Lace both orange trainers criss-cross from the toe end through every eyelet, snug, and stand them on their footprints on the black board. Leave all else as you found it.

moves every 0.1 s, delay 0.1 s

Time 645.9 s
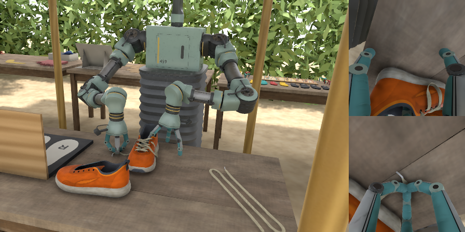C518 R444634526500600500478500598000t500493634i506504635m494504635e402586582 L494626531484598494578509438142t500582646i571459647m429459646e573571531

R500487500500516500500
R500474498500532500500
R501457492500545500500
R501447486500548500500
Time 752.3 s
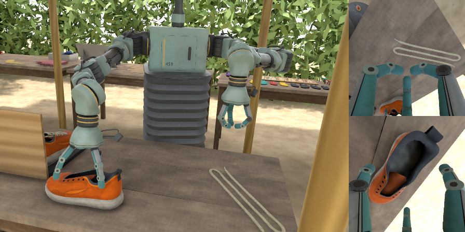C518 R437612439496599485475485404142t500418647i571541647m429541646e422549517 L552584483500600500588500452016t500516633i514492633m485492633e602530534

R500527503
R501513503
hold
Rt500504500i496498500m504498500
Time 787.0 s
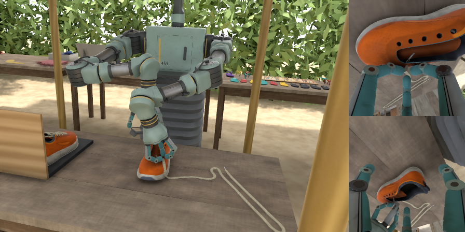C518 R478600527505600493598496517142t500418646i571541647m429541647e406552539 L494617485533593515489488599014t500516632i513492632m487493632e533543513

L500486498
L503478498
L508468497
L511461497
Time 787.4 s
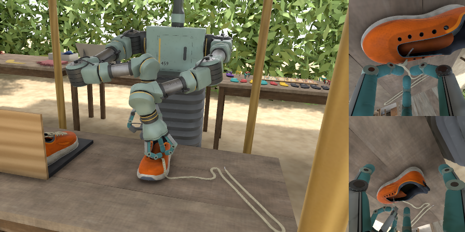C518 R478600527505600493598496517142t500418646i571541647m429541647e406552539 L494612484533593515489488599014t500515632i513492632m487493633e532541512

L512462497
L509473498
L505485500
hold
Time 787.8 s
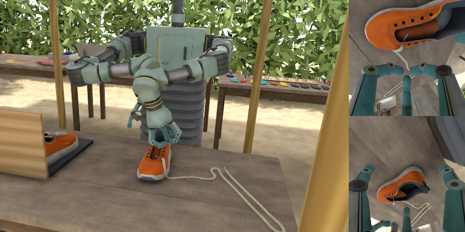C518 R478600527505600493598496517142t500418646i571541647m429541647e406552539 L497601483533593515489488599014t500515632i513492632m487493633e537532510

hold
hold
Lt500504500i504498500m496498500
Lt500513501i511494500m489494500
Lt500517503i517490505m482490505
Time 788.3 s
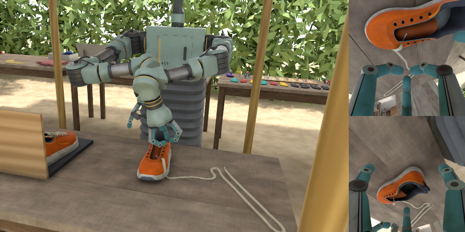C518 R478600527505600493598496517142t500418646i571541647m429541647e406552539 L497601483533593515489488599019t500518632i515491632m485491633e537531510

Lt500517509i518490512m481489512
Lt500524513i522487513m478487513
Lt500525510i523487508m477487508
Lt500528505i525486503m475486503
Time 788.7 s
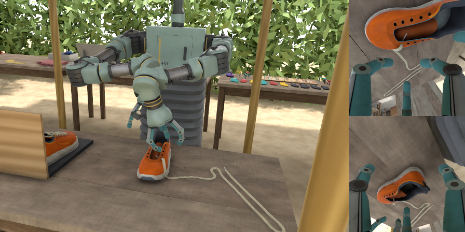C518 R478600527505600493598496517142t500418646i571541647m429541647e406552539 L497601483533593515489488599074t500545644i539478645m461477645e537531510

Lt500528501i525486500m475486500
Lt500523500i521488500m480488500
hold
R498499499 L503498502500501501500t500507500
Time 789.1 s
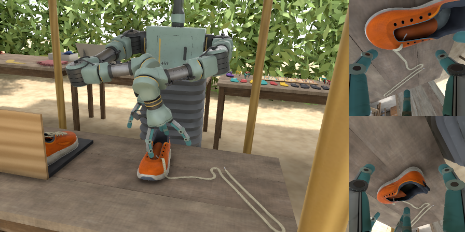C518 R478600527505600493598496517142t500418646i571541647m429541647e406552539 L497601483533593515489488599142t500578647i569461647m431461647e537531510

R483499490501501498500e482510514 L512497508501510502500t500504499
R465499479501502495500e467514526 L523496515503519503500t500502499
R453500469502503494500e458517534 L529495523504527504500t500500499
R451501463501503493500 L527495529504529504500t500499500
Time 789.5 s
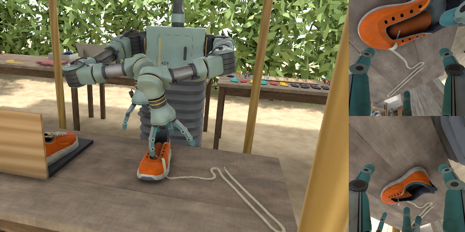C518 R471600523508599494598493516142t500418646i571541647m429541647e402554542 L502600485533594512502486599142t500583647i571459647m429459647e543531509

R458500456502503493500 L519495534504530504500e535507499
R466500450501503493500 L510496538504530503500
R480500444502503494500 L499498538505531502500
R494501442501503494500 L489499537505530501500
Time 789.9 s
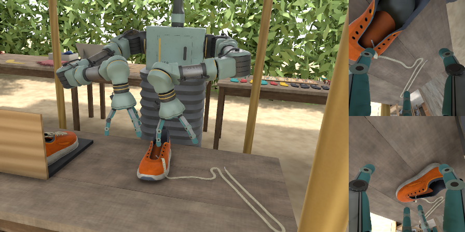C518 R457601508517599496598484512142t500418646i571541647m429541647e392558551 L508599496532595505537483591142t500582647i571459647m429459647e556532508

R511501442501503494500 L481500534505530501500
R523500444501503494500e545506472 L475500532504530501500e478511501
R534500448502503494500 L472500529504530500500e473512502
R541499452502503494500 L470500527504531500500e469513503
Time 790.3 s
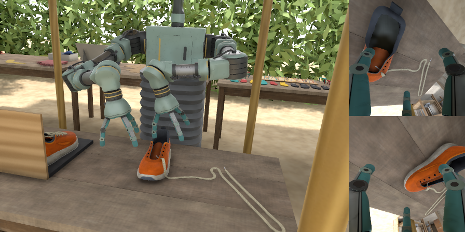C518 R459602488524597498597476508142t500418646i571541647m429541647e400559545 L501599507532595499567479572142t500582647i571459647m429459647e554534508

R547499457501503494500 L469500525504530499500e467511504
R547501461501503494500 L470503523504529499500e469513505
R536512474 L479514516502520499500e477521506
R521525486500502498500 L490526508e490531507
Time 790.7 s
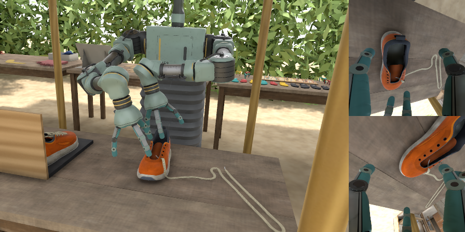C518 R473602473531595500595469504142t500418646i571541647m429541647e419559535 L491600515531595492587475543142t500582647i571459647m429459647e543537510

R509535495 L500536501500503500500e500539508
R505537499 L502538499e503540509
R503529500499500500500 L503530500e503532508
R503519501 L502519501500500500500
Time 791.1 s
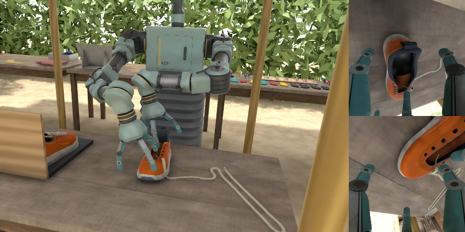C518 R476614470532595499595468503142t500418646i571541647m429541647e427563534 L490612516531595491589475538142t500582647i571459647m429459647e541548512

R502510501 L502510501
R502507502 L502508501
R501507502 L502507501
R501507501 L502507501
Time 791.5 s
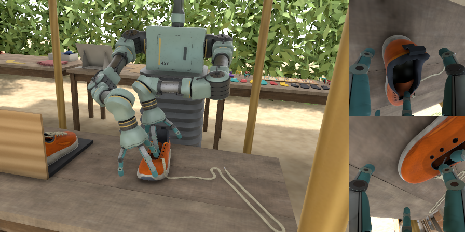C518 R477619470532595499595468503142t500418646i571541647m429541647e429565535 L490617516531595491589475538142t500582647i571459647m429459647e541553514

R503507501 L503507500
R504506501 L504507500
R505505501 L505506500
R504504501 L505505501m499500499
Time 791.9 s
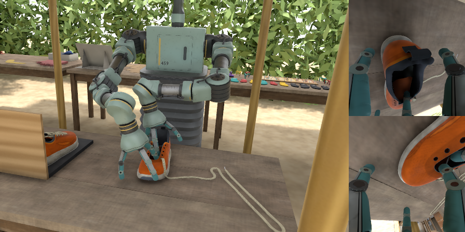C518 R478621470532595499595468503142t500418646i571540647m429541647e430567535 L491619516531595490589475538142t500582647i571459647m429459647e542555514

R504503501 L504504501
Ri499501500
hold
Lm501501501
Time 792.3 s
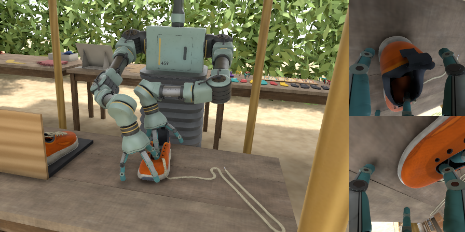C518 R479623470532595499595468503142t500418646i572541646m429541647e432567535 L492621516531595490589475538142t500582647i571459647m428458646e543557515

hold
Ri499500501 Lm502501501
hold
Lm503501501
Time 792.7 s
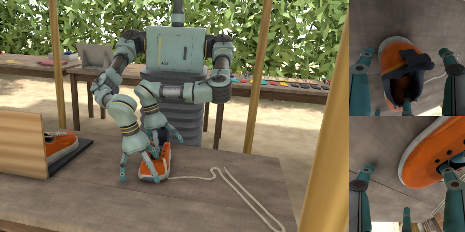C518 R479623470532595499595468503142t500418646i571542646m429541647e432567535 L492621516531595490589475538142t500582647i571459647m427459646e543557515

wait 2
R500499501i498499500 L500500500m503500502
L500500499
R501500500 L501501498
R501501500i499499501 L501501497m503500501
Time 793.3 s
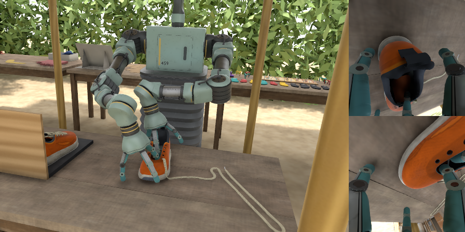C518 R479623470532595499595468503142t500418646i571542646m429541647e432567535 L492621515531595490589475538142t500582647i571459647m428459647e543557515

L501502497
R501501501i499498501 L501501497
R501500502 L501501497
R501500503 L501500497m501499499
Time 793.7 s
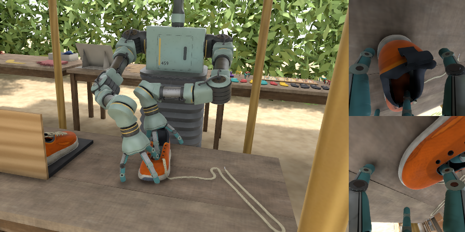C518 R479623469532595499595468503142t500418646i571542647m429541647e432567535 L492621514531595490589475538142t500582647i571459647m430460648e543558515

R501500505 L501500497
R501500505 L500500497m500498499
R501500506 L500500496m499498499
R501500507i501499500 L500500496
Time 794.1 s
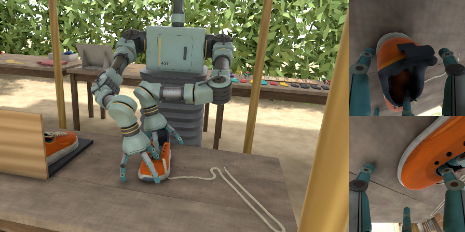C518 R479623470532595499595468503142t500418646i569541647m429541647e432567535 L492622513531595490589475538142t500582647i571459647m431460647e543558515

R501500506500500500500 L500500497500500500500m499497500
R501501505501500500500i503499499 L500500499499500500500m499497500
R501500503502499501500i505499498 L501499500498501501500m498496499
R500498502502499502500i506499498 L500498500499501502500
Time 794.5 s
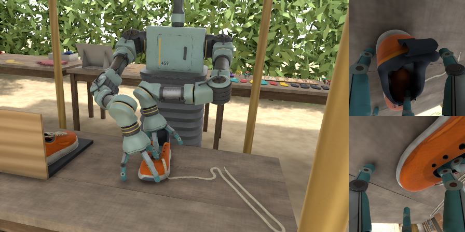C518 R479623471533594500594467503142t500418646i566540648m429541647e431568536 L492622512531595489589475539142t500582647i571459647m431461648e543558515

R499496502502499504500i507500498 L500497500499501504500m497495498e508508502
R497495503501499506500i508500498 L498496501500500506500m496494498
R496495504501499507500i509500497 L497497501500500507500
R496495504501499507500 L497496501501501507500m495493497
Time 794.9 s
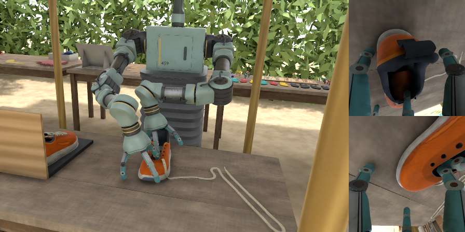C518 R479623471530595503595470502142t500418646i567541648m429541647e433566535 L491621512527595488590480539142t500582647i571459647m431462648e545559515

R496495504501499507500i510500497 L497497501501501507500
R496495504501499507500i511500496 L496496501501501507500m494493496
R497494504501499507500i511500496 L497496501501501507500m494492496
R497492504501498508500i512500496 L497495501500501507500m494492496
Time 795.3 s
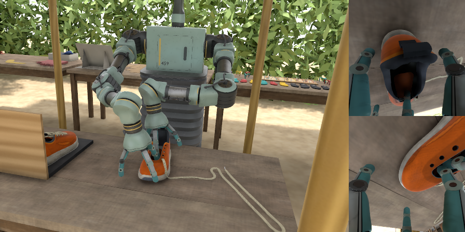C518 R477622472522597504597478502142t500418646i568541648m429541647e434564533 L490621513519597489591487538142t500582647i571459647m431461648e549561516

R498492504501498508500i512501495 L497494500500501507500m493493495
R498491504502499507500i512502495 L497493500500500507500m492493495
R498490504501499505500i513503494 L498491500500500505500m491493495
R499488504501499503500 L499489500500500504500m490493495
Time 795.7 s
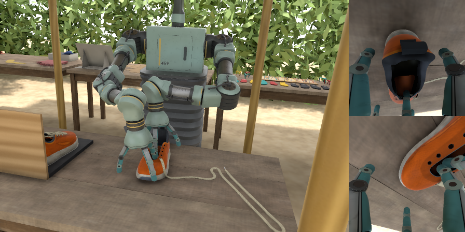C518 R476620472514599506599486502142t500418646i568539648m429541647e435562532 L489619513511599489592494538142t500582647i571459647m433460648e552563516

R499487504 L499488500m490493495
R500487504501499501500i514504493 L499487500m489494495
R500487504i514505493 L499487499500500501500e500495498
R500486504500499501500i515506493 L499486499m489495494e500495498
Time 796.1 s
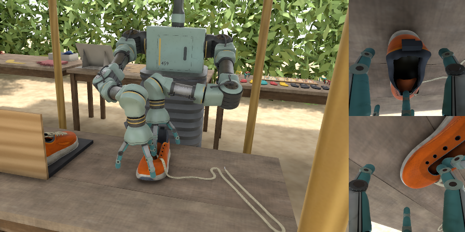C518 R475616472511599507599489502142t500418646i568538648m429541647e435559531 L488616514508599489593497537142t500582647i571459647m432458647e553562516

R499483505i515506492 L498483499m489495494
R498480505i515507492 L497480500m488494494
R496478506i515506492 L496478501m487494494
R496478506i516506492 L495478501m487493493
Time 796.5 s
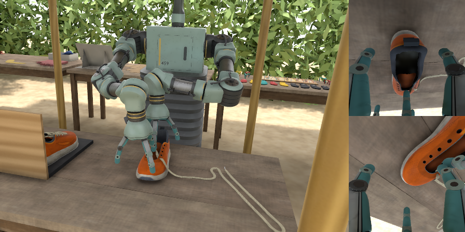C518 R474612473509599506600490502142t500418646i569539647m429541647e433557530 L487611514507599490593497537142t500582647i571459647m431460647e553558514

R497484505i516506492 L497484500
Ri517506492 L498490499
R501496504 Lm487493493
Ri517506491 Lm486492492
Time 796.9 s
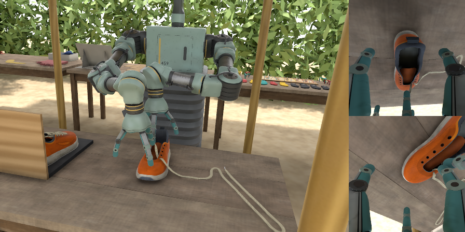C518 R473606473509599506600490502142t500418646i569541647m429541647e431555530 L486606515507599490593497537142t500582647i571459647m431460647e551553512

hold
R500497504 L500497498
R495491505i517506491 L494492499m486491492
R489485506i518506491 L488485500m485491492
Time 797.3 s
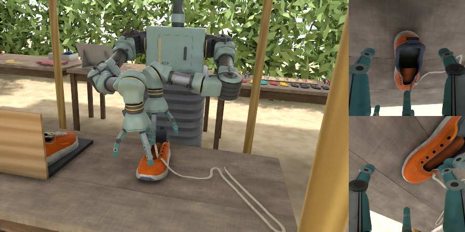C518 R473606473509599506600490502142t500418646i570541647m429541647e431555530 L486606515507599490593497537142t500582647i571459647m431460647e551553512

R485480507 L483480501
R482479508 L482479502e481487498
R479481511501500500500i518506490 L480481505499501501500m485491491
R477484515501501501500i519506490 L479484507500503501500
